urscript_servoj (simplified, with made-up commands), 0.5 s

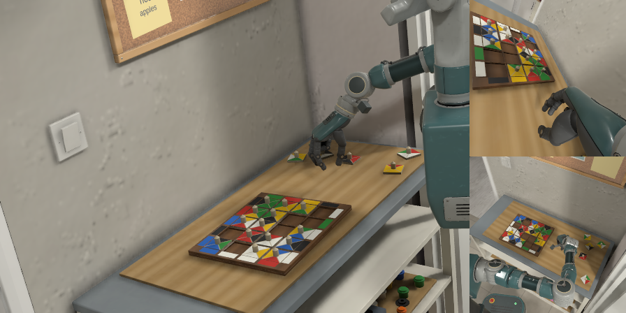R joints 65 107 -81 107 114 -40 -34, 387 -471 906, 1 1 -100, 93 37 1, 28, tips 15 25 125, 24 68 126, 6 68 125, -10 40 66, -21 39 60. Torso joints 652. Base. Camera 43 1323 1691, 30 -88 -37, -95 -26 -16
servoj([1.1389, 1.8756, -1.4138, 1.8589, 1.9833, -0.7045, -0.5954])
rq_move(182)
set_thumb([0.015, 0.025, 0.125])
set_index([0.024, 0.068, 0.126])
set_middle([0.006, 0.068, 0.125])
set_ring([-0.010, 0.040, 0.066])
set_little([-0.021, 0.039, 0.060])
set_torso([0.652])
set_base([0.000, 0.000, 0.0000])

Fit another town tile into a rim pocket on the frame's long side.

servoj([1.1375, 1.8957, -1.4633, 1.5439, 2.0975, -0.6975, -0.6277])
set_index([0.024, 0.067, 0.125])
set_middle([0.006, 0.068, 0.126])
set_base([0.000, 0.000, 0.0001])
